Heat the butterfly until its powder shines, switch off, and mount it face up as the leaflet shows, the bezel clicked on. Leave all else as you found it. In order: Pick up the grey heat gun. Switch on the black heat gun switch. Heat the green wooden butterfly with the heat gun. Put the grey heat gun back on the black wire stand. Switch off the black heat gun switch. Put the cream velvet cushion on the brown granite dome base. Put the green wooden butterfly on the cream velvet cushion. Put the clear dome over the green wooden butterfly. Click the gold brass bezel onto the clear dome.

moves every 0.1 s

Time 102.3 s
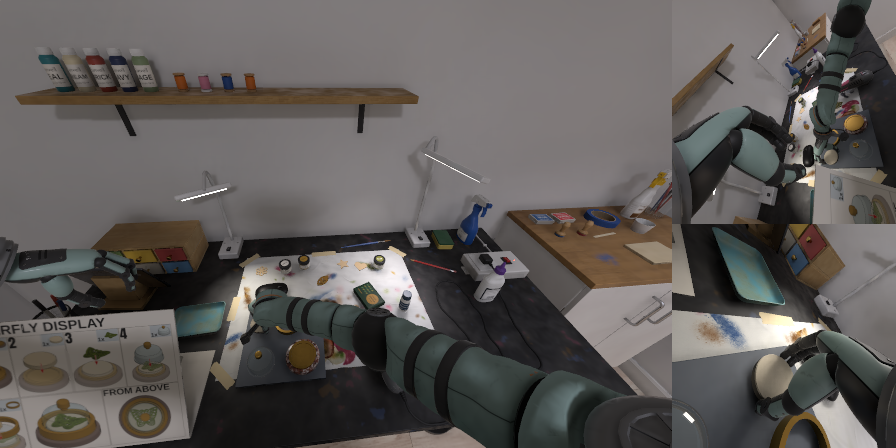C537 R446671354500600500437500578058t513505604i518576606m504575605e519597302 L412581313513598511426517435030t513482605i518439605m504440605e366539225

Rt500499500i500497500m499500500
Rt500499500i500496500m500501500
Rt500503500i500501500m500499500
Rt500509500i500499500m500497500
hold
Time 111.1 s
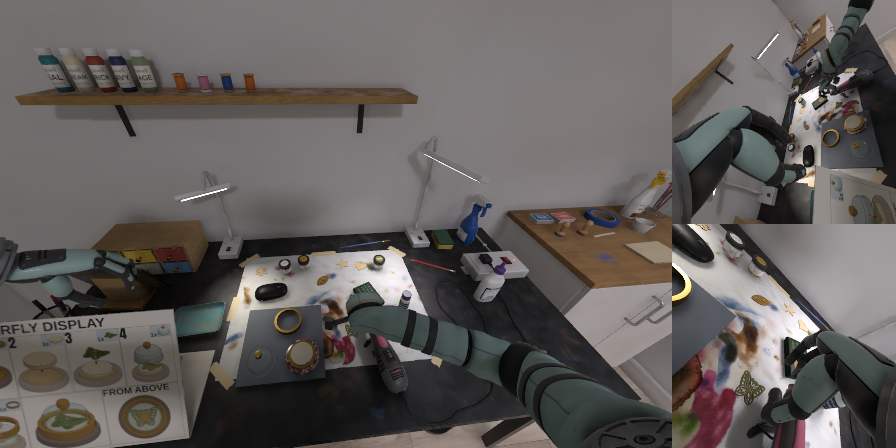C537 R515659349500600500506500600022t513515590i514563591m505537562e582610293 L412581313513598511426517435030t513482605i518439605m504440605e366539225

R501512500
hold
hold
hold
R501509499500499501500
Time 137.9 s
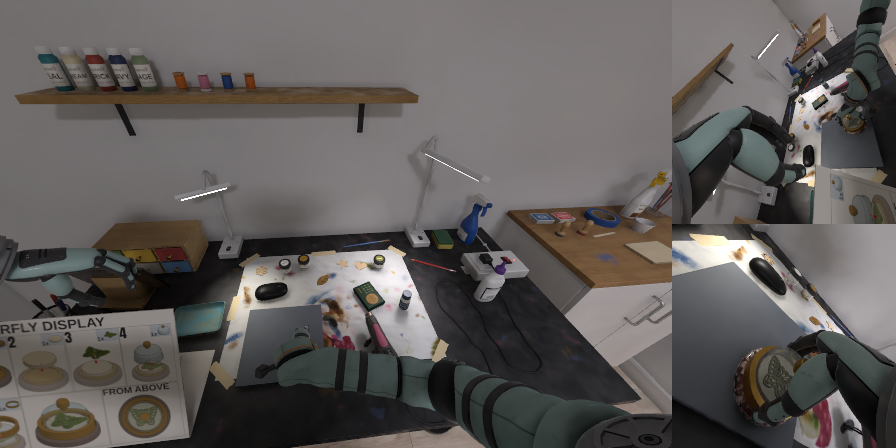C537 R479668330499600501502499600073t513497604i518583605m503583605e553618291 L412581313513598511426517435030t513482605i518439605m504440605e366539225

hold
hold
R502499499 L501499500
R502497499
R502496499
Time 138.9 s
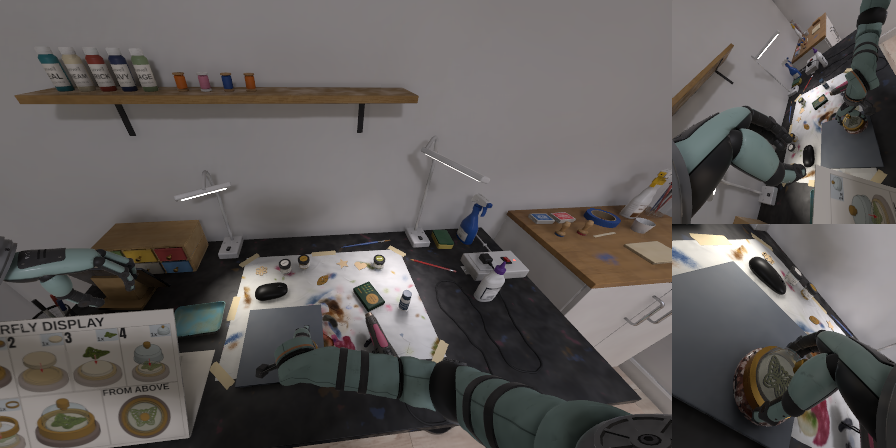C537 R480668329500600500502500600073t512497604i519583605m503584605e553618290 L412581313513598511426517435030t513482605i518439605m504440605e366539225

R500499500
R501500500
R501500499
hold
hold
hold
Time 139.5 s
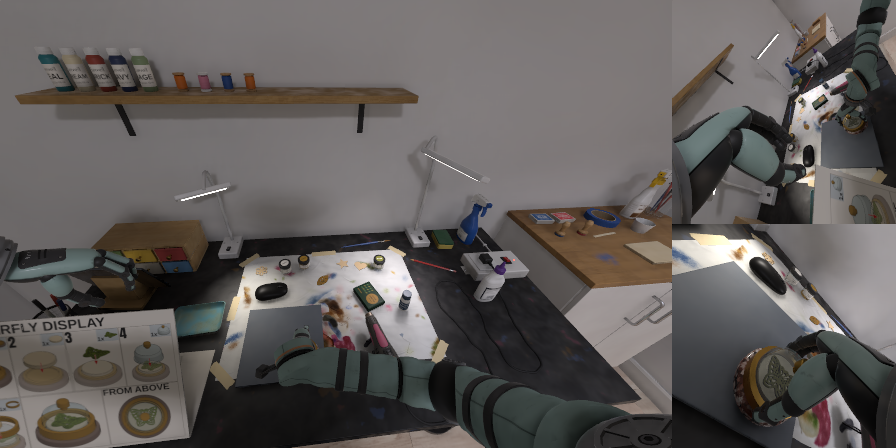C537 R479668329500600500502500600073t512497604i519583605m503584605e553618290 L412581313513598511426517435030t513482605i518439605m504440605e366539225

hold
hold
R502500500
Rt505550491
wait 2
Rt502527500i499482502m500492501
Rt499500500i500500501m500500501
Rt500499500i500501500m500501500
Rt500499500i500501500m500501500
R501499499t500499500i500501500m500502500
Rt500498500i500502500m500503500
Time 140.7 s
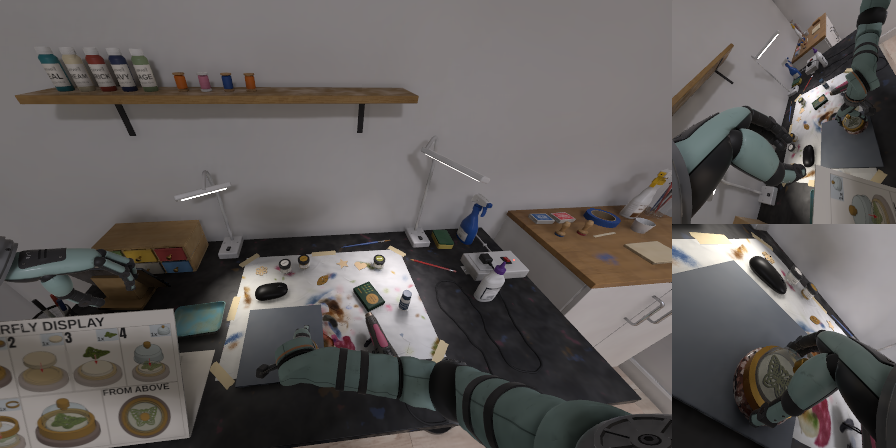C537 R480668329500600500502500600080t513494604i519587605m503586605e553618290 L412581313513598511426517435030t513482605i518439605m504440605e366539225

Rt500494499i499506499m500505500
Rt500495499i499504499m500503500
Ri499502500
Rt499500500i499499501
Rt500501500m501500500
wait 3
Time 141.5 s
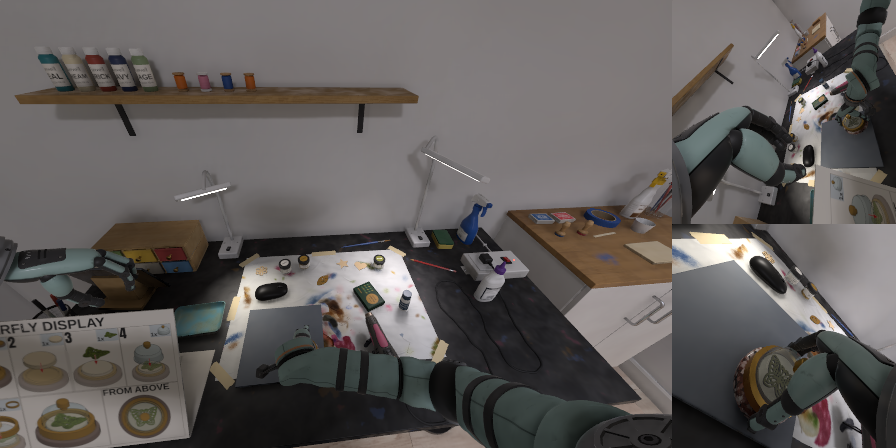C537 R479668329499600500502500600080t513490603i518589604m504590605e553618290 L412581313513598511426517435030t513482605i518439605m504440605e366539225

hold
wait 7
R501490500
R501476500
R501463497e500499501
R502454495
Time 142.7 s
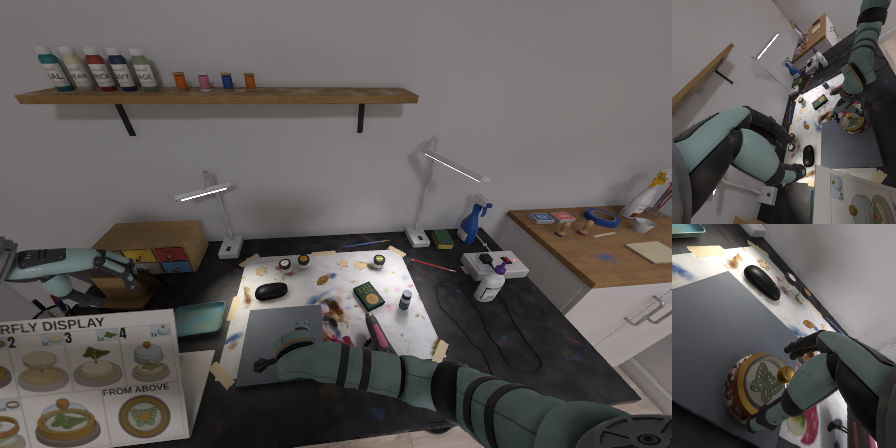C537 R480659329499600500502500600080t513490603i518589604m504590605e553619290 L412581313513598511426517435030t513482605i518439605m504440605e366539225

R505454486
R509461472
R512469462e496516469
R513475458e495516464
R512480462e494514463
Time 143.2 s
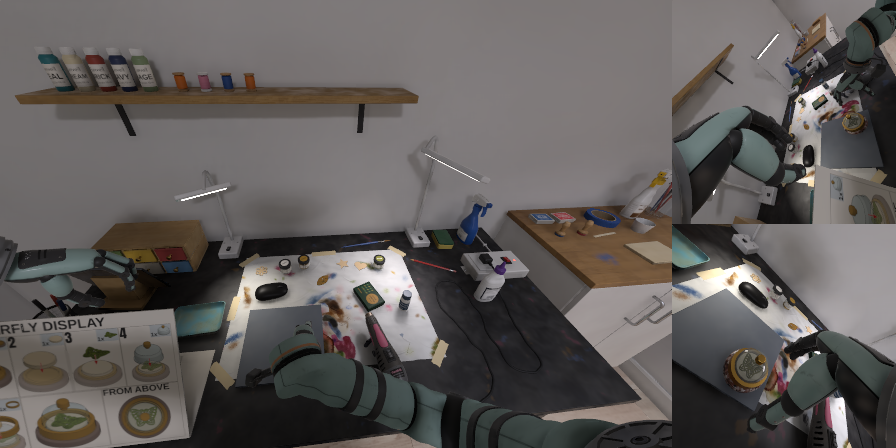C537 R484640314499600500502500600080t513490603i518589604m504590605e552625277 L412581313513598511426517435030t513482605i518439605m504440605e366539225

R510486471
R506491481
R503496492500500499500
hold
hold
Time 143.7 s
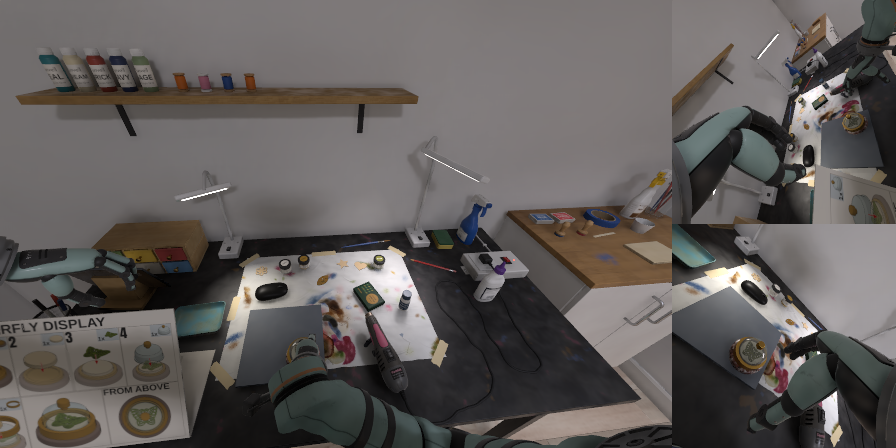C537 R486636306500600500502500600080t513490603i518589604m504590605e550628268 L412581313513598511426517435030t513482605i518439605m504440605e366539225

hold
hold
hold
hold
hold
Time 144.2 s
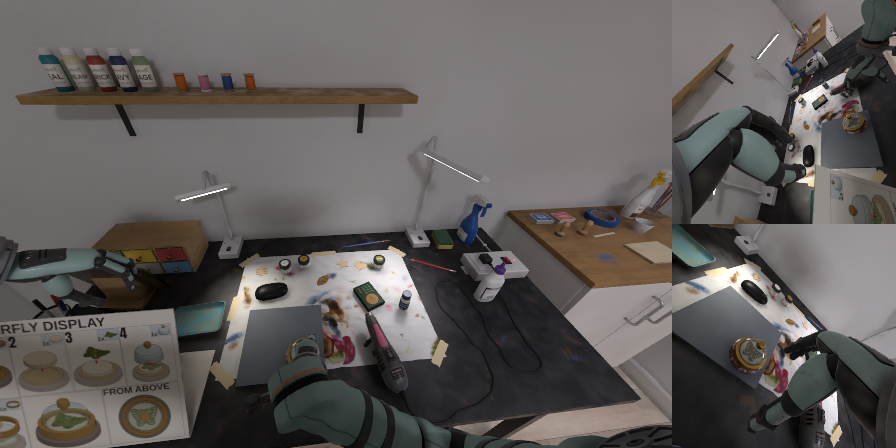C537 R486636306500600500502500600080t513490603i518589604m504590605e550628268 L412581313513598511426517435030t513482605i518439605m504440605e366539225

hold
hold
hold
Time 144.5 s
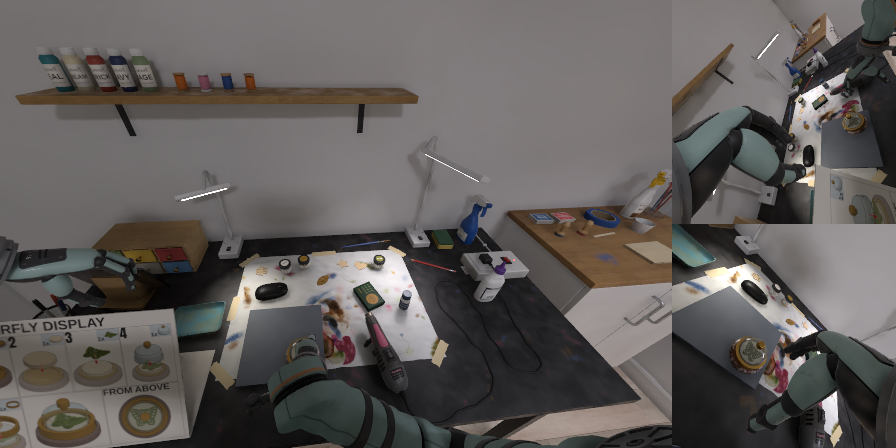C537 R486636306500600500502500600080t513490603i518589604m504590605e550628268 L412581313513598511426517435030t513482605i518439605m504440605e366539225

hold
hold
hold
hold
hold
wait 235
done
